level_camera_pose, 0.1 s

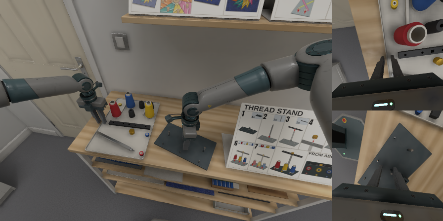R 93 597 365, 0 100 0, 0 0 100, 40. L -367 607 515, 0 100 0, 99 0 -15, 24. Base. Head 6 45. Camera 631, 0 71 70, 100 0 0
R523649341500600500500500600040 L408652379500600500599500485024 B500500500 E500500

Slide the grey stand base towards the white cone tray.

R525637341498600499499501600040 L412646375499600502600501501024
